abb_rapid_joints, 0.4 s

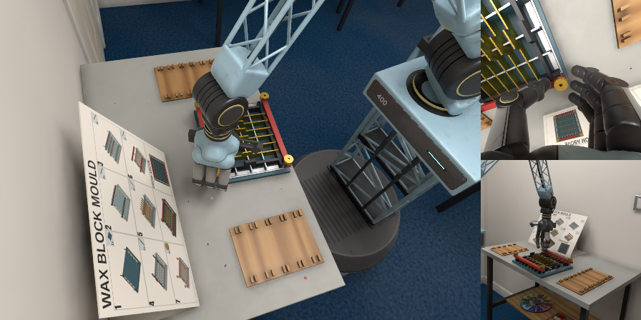R joints 21 36 13 115 -16 31 -49, 632 -107 870, -2 0 -100, 62 79 -1, 36, tips 0 -32 176, 30 27 178, 0 28 178, -30 27 178. Torso joints 505. Camera 836 243 1610, -32 -40 -86, -88 46 11
MoveAbsJ [21.1,36.1,13.1,115.4,-15.6,31.1,-48.8], vmax, fine, tool0;
g_MoveTo 36.3;
Set_thumb [0.0,-31.8,176.5];
Set_index [30.3,27.4,178.4];
Set_middle [0.0,27.8,178.0];
Set_ring [-30.3,27.4,178.0];
Set_torso [505.4];

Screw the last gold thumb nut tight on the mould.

MoveAbsJ [27.5,37.2,21.0,115.2,-24.4,32.1,-73.0], vmax, fine, tool0;
g_MoveTo 33.5;
Set_thumb [0.0,-28.4,175.9];
Set_index [30.3,27.5,178.3];
Set_ring [-30.3,27.5,178.3];
